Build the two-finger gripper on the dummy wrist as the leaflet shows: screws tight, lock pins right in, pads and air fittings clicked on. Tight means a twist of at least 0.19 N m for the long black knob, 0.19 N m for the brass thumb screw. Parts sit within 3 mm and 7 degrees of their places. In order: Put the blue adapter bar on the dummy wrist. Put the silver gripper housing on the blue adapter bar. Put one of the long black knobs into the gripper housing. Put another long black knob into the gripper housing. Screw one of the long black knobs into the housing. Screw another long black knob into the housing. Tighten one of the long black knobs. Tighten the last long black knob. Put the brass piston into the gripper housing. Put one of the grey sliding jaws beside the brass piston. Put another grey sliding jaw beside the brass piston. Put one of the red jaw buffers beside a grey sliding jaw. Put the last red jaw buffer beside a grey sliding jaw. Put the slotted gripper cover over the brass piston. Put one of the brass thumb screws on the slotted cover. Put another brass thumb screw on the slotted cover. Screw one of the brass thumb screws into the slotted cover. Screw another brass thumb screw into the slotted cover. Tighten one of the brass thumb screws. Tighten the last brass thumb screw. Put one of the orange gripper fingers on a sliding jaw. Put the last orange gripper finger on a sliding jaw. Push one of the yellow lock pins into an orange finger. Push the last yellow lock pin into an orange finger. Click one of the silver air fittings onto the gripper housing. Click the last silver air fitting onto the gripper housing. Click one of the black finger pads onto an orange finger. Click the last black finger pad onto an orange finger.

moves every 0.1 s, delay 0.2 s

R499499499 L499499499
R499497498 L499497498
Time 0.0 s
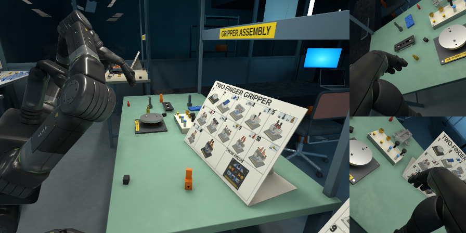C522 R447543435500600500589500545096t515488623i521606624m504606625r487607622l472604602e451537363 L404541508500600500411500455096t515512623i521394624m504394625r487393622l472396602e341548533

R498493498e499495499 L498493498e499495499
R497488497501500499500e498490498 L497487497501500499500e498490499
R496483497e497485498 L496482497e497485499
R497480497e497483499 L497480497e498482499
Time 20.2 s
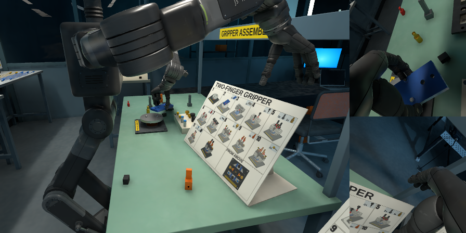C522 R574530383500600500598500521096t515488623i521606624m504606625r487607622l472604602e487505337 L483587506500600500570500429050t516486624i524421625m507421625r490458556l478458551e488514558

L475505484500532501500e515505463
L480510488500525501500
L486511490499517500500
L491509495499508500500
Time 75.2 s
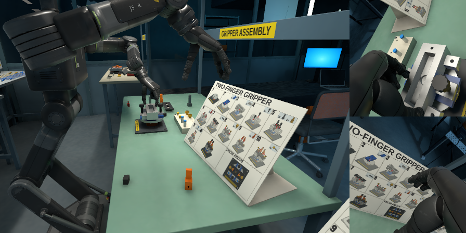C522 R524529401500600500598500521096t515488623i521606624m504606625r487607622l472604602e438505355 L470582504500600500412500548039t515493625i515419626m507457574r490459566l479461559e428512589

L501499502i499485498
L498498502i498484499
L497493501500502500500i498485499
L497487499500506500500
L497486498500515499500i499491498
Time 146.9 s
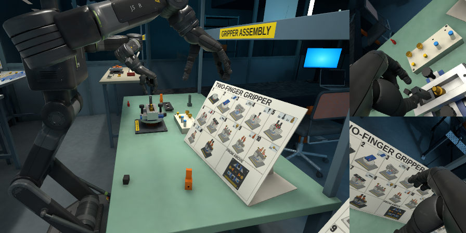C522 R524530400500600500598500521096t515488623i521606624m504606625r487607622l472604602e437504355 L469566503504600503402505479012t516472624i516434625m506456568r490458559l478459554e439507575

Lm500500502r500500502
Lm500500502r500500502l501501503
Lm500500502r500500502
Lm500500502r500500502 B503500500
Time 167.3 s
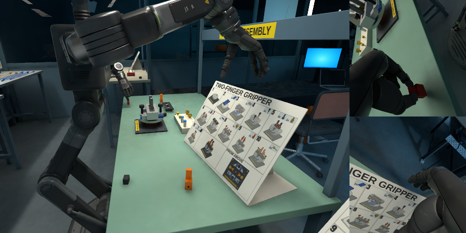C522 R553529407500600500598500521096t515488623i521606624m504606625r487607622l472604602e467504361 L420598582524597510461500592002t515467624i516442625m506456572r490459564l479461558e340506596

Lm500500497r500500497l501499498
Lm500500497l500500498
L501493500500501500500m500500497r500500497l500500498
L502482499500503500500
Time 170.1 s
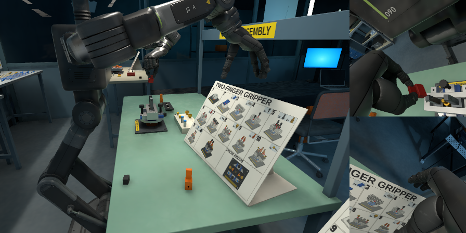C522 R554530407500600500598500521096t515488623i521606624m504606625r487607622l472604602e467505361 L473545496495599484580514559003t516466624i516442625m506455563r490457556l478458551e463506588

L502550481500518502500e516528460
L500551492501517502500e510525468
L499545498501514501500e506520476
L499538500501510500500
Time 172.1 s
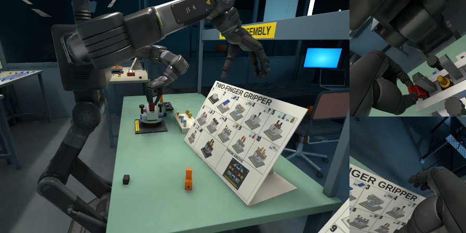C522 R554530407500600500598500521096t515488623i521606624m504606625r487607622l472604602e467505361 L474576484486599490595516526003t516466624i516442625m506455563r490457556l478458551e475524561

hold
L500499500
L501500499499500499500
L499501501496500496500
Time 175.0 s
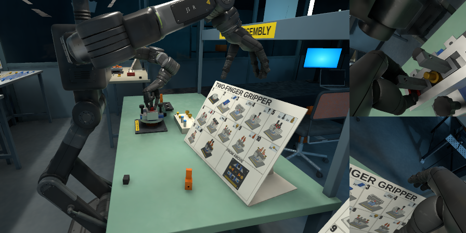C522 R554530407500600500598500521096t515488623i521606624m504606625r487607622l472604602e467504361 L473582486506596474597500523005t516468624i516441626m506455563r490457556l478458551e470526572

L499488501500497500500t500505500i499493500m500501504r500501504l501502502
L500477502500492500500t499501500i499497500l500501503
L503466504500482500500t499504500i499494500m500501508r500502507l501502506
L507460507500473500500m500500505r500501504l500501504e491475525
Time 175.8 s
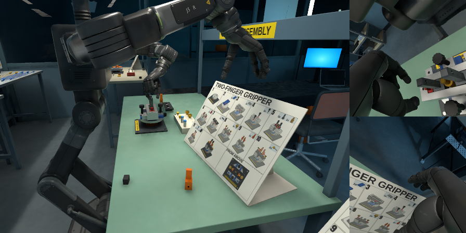C522 R554530407500600500598500521096t515488623i521606624m504606625r487607622l472604602e467505361 L476567488514596478584500554016t515475624i515432626m506456570r490459562l478460557e467517581

L539497526500464500500m500500502r500500502l501500501
L538503526500464500500m500500502
L538508527500464499500l500500501
L537510526500465499500e487492514
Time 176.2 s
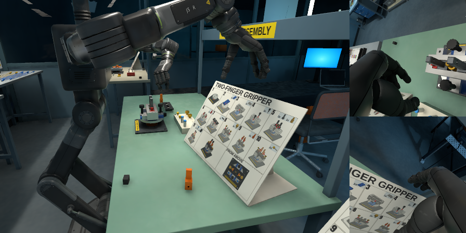C522 R554530407500600500598500521096t515488623i521606624m504606625r487607622l472604602e467505361 L490560497522597487550500587016t515475624i515431626m506457573r490459565l478460558e459511592

L538511526500465499500
L538511525500464499500
L538512525500464500500
L538512526500464500500
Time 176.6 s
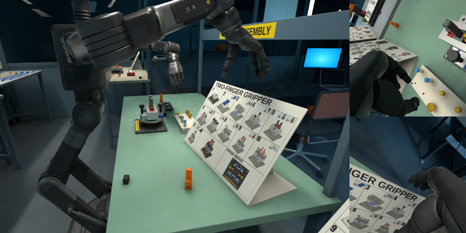C522 R554530407500600500598500521096t515488623i521606624m504606625r487607622l472604602e467505361 L505564508526597499503500600016t515475624i515431626m507457574r490459566l478461559e454509597

L538512526501465499500
L539511526501464499500e507500493
Re501503500 L540512526501464499500e511503489
L540511526500464499500e513506486
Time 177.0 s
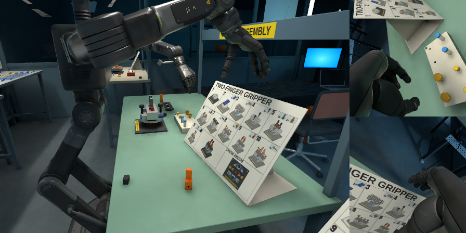C522 R554530407500600500598500521096t515488623i521606624m504606625r487607622l472604602e467505361 L520569519523597511457500590016t515475624i515431626m507457574r490459566l478461559e454508597

L539511525500464499500
L539513526501464500500
L539515525501464500500
L539517525501464500500
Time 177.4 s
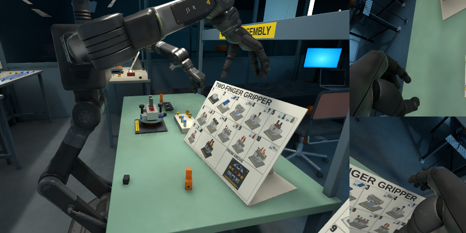C522 R554530407500600500598500521096t515488623i521606624m504606625r487607622l472604602e467505361 L536574529515597520419500559016t515475624i515431626m507457574r490459566l478461559e459510592

L537520524501464499500e522514466
Re500497500 L534523523501465499500e521515462
L529528520501466499500e521519457
L523531516501468500500
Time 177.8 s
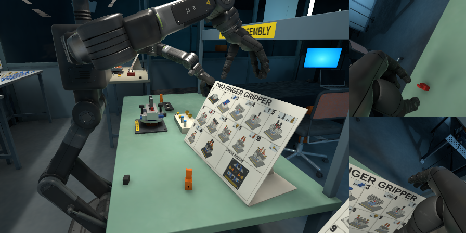C522 R554530407500600500598500521096t515488623i521606624m504606625r487607622l472604602e467506361 L553582541502597525400499509016t515475624i515431626m507457574r490459566l478461559e469517578

L514532510501476500500
L507527506501484500500
L502517502501492500500
L499507501
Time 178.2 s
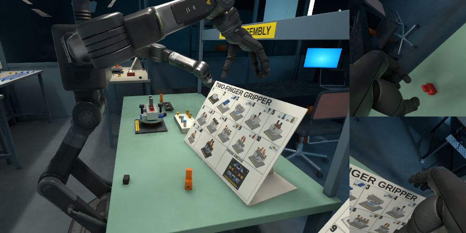C522 R554530407500600500598500521096t515488623i521606624m504606625r487607622l472604602e467505361 L561592546492597524404499473016t515475624i515431626m507457574r490459566l478461559e474523566

hold
L498499501500500499500
hold
hold
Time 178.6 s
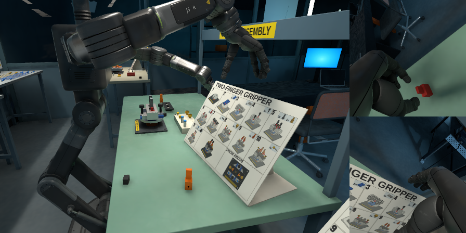C522 R554530407500600500598500521096t515488623i521606624m504606625r487607622l472604602e467505361 L561597547490596525406499466016t515475624i515431626m507457574r490459566l478461559e475526562

hold
L499506500500502500500
L499512500500504500500t500497500i500504500
L499515500i500504499
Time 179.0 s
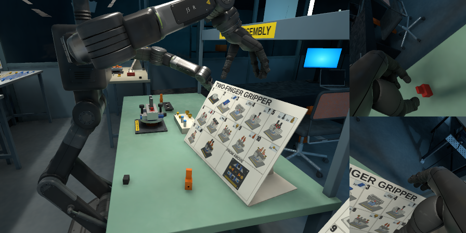C522 R554530407500600500598500521096t515488623i521606624m504606625r487607622l472604602e467505361 L561597547491597524406500466016t515475624i515431626m507457574r490459566l478461559e474526562

L499510501t501492498i501508498m500500499r500500499l501500499
L499505500t500499500i500501500m500500501r500500501l501500500
L499501501t500497499i500503499m499500500r500501500
Lt500495499i501506499m500500498r500500498l500500498
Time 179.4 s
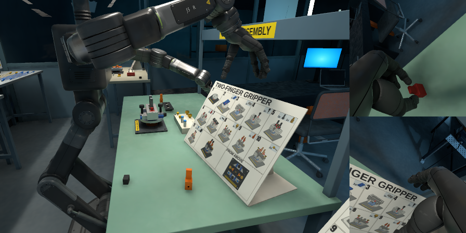C522 R554530407500600500598500521096t515488623i521606624m504606625r487607622l472604602e467505361 L562602547492597525405500469008t515470624i516437624m507457573r490459565l479461559e474529561

Lt500498501i500502501m500500501r500500501l500500501
Lt500499501i500500501m500500501r500500501
Lt500502500i500498500l500500501
Lt500493498i500506498m500500498r500500498l500500499
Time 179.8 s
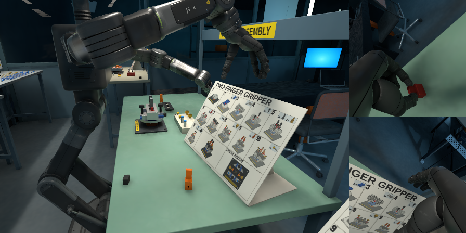C522 R554530407500600500598500521096t515488623i521606624m504606625r487607622l472604602e467505361 L562602547492597525405500469005t515468624i516439625m506457574r490460565l479461559e474530561

Lt501489497i501510497m500500497r500500497l500500497
Lt500500501i500499501m500500501r500500501l500501500
Lt500499500i500500499m500500501r500500501l500500501
Lt501495498i501504498m500500499r500499499l501500500
Lt501491497i501509497m500500497r500500497l501499497
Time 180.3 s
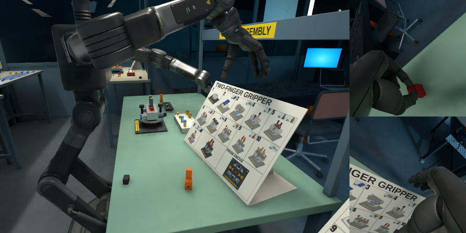C522 R554530407500600500598500521096t515488623i521606624m504606625r487607622l472604602e467505361 L562602547492597525405500469003t515467624i516440625m506457573r490460565l478461558e474530561

L499496501i501508498m500500497r500500497
L499492501m500500497r500500497
L499486501i501508498m500500497r500500497l500500498
L498483501t500492498m500500497l500500498
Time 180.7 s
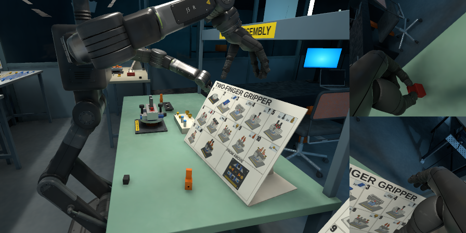C522 R554530407500600500598500521096t515488623i521606624m504606625r487607622l472604602e467505361 L562602547492597525405500469002t516465623i516441624m506456571r490460563l479460556e474529561

L498487500t500491498m500500497r500500497l500500498
hold
Lt501490497i501509497m500500497r500499497l500499498
hold
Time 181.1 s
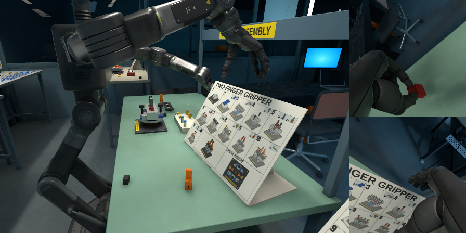C522 R554530407500600500598500521096t515488623i521606624m504606625r487607622l472604602e467505361 L562597547492597525405500469002t515466624i516441625m507456568r490460560l479460554e474527563

Lm500500497l500499498
B496500500
Lm500499498r500499499l500499499 B484500500
B468500500
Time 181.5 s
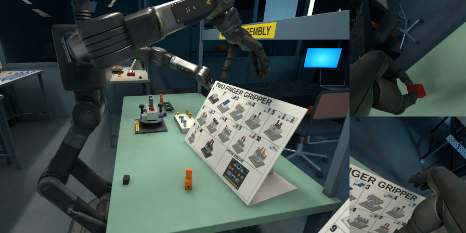C522 R554530407500600500598500521096t515488623i521606624m504606625r487607622l472604602e467505361 L562597547492597525405500469001t515465624i516441625m507456564r490459557l478459552e474527563

B454500501
Lr499499499 B447500501
B448500500
B457500500
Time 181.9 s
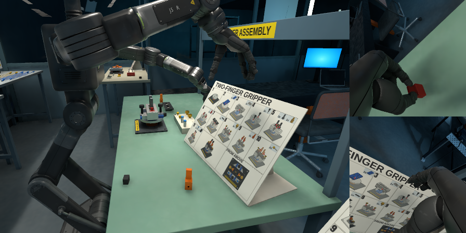C522 R537529404500600500598500521096t515488623i521606624m504606625r487607622l472604602e449505357 L545597543492597525405500469002t515465624i516441625m507455563r490458556l478458551e457526561

B473500500
hold
L507504502
hold
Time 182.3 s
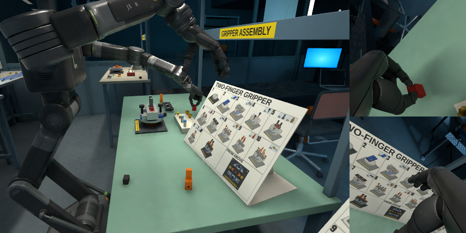C522 R523529401501600500598499521096t515488623i521606624m504606625r487607622l472604602e438505355 L531596540492597525405501469002t515465624i516441625m507455563r490458556l478458551e445527556

hold
hold
hold
L497497500500501500500
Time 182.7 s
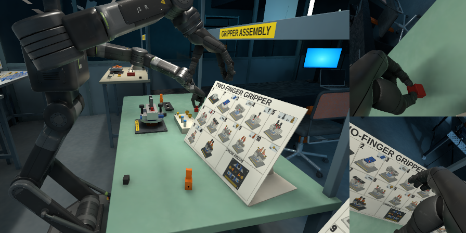C522 R527530402500600500598501521096t515488623i521606624m504606625r487607622l472604602e439505355 L534598541491597525405499469002t515465624i516441625m507455563r490458556l478458551e446527557

hold
L501501501
hold
hold
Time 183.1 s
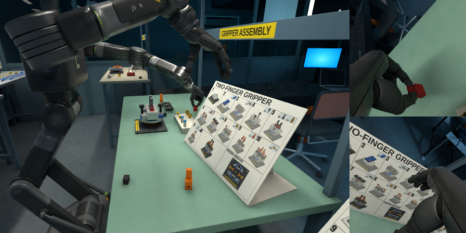C522 R525530401500600500598500521096t515488623i521606624m504606625r487607622l472604602e438505355 L533597541492596525405500470002t515465624i516441625m507455563r490458556l478458551e445527557

L496485500
L493472498499501500500
L484461494497501501500
L473459490495502502500
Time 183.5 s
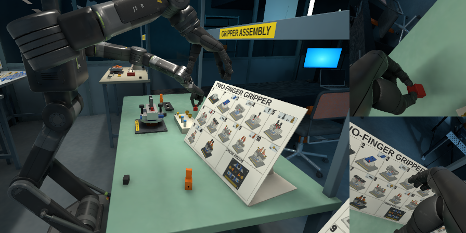C522 R525530401500600500598500521096t515488623i521606624m504606625r487607622l472604602e438505355 L533594540492597525405500470002t515465624i516441625m507455563r490458556l478458551e445526557

L461462485494502502500e489477532
L452469481494502502500e487480531
L446478477494502502500e488486525
L445483476494502502500e489492520
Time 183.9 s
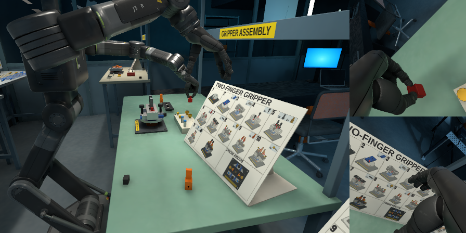C522 R525530401500600500598500521096t515488623i521606624m504606625r487607622l472604602e438505355 L521579535491598519404497473002t515465624i516441625m507455563r490458556l478458551e442518568

L444487475494502503500e490495516
L443491476495502503500e491497514
L443492475495502503500e492500512
L442494475494502503500e494501508
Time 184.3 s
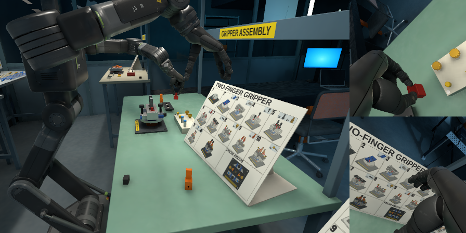C522 R525530401500600500598500521096t515488623i521606624m504606625r487607622l472604602e438505355 L500573525490599512403493476002t515465624i516441625m507455563r490458556l478458551e437513578

L445496476494502503500e496502505
L449501479495502503500e498502503
L459507482496501502500e500509500
L470512487497501502500e501510498
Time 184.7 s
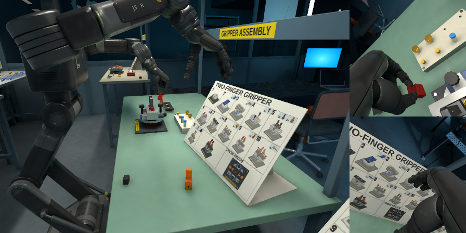C522 R525530401500600500598500521096t515488623i521606624m504606625r487607622l472604602e438504355 L479571515488599505403489479002t515465624i516441625m507455563r490458556l478458551e434513582

L484510493
hold
hold
hold
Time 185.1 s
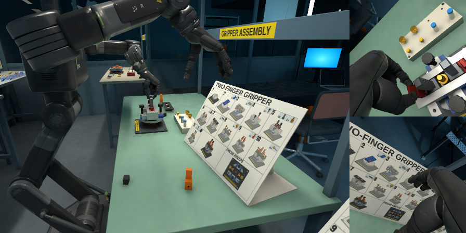C522 R525530401500600500598500521096t515488623i521606624m504606625r487607622l472604602e439505355 L469575510486599502403487481002t515465624i516441625m507455563r490458556l478458551e434516582

hold
L500500501499499501500
L500501501
L500502501
L499503501
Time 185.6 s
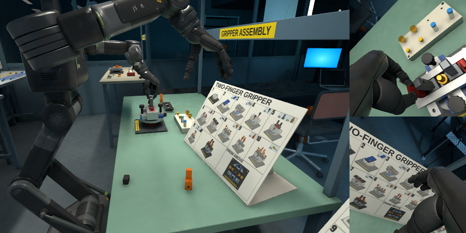C522 R525530401500600500598500521096t515488623i521606624m504606625r487607622l472604602e439505355 L469575510485599501403485480002t515465624i516441625m507455563r490458556l478458551e434517582

L499503501
L498502501
L499501501
L500500502
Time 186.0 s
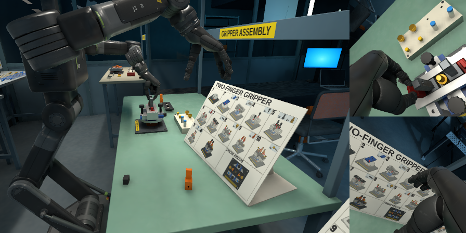C522 R525530401500600500598500521096t515488623i521606624m504606625r487607622l472604602e439505355 L470577510485599501403485480002t515465624i516441625m507455563r490458556l478458551e434517582

L501500503500500499500
L500501501504500497500
L498502498508500495500
L497501497507500496500
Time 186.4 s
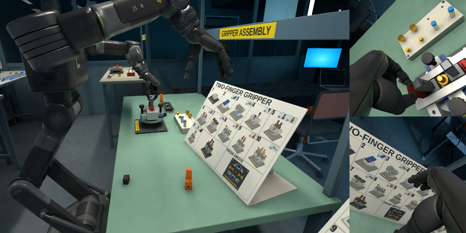C522 R525530401500600500598500521096t515488623i521606624m504606625r487607622l472604602e439505355 L470577510486599503403487480002t515465624i516441625m507455563r490458556l478458551e434518581

hold
hold
hold
L501499503496500502500t503490497r500499500
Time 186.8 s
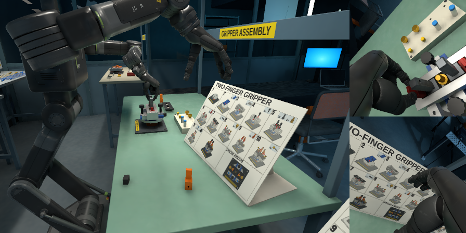C522 R525530401500600500598500521096t515488623i521606624m504606625r487607622l472604602e439505355 L470577510489599509403491479002t514465624i516441625m507455563r490458556l478458551e436517578

L502498505492500504500
L500498503492500504500
L497498500
L497495498
